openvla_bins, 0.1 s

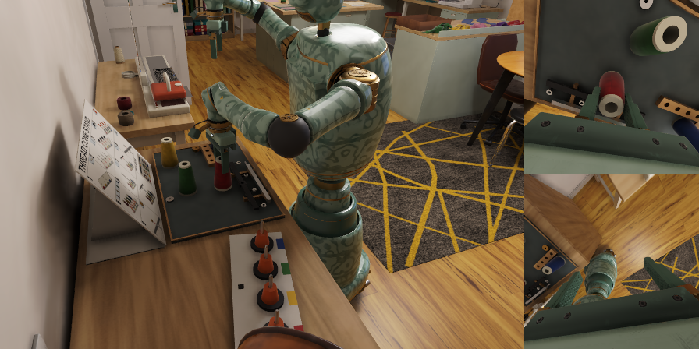R -179 -488 1439, -1 84 54, 8 -54 84, 110. L -121 -28 1090, -1 84 54, -49 -47 73, 39. Base. Camera 666, 1 -84 -54

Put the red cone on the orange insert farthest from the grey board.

128 128 128 128 128 128 255 132 129 112 128 128 128 3 128 128 128
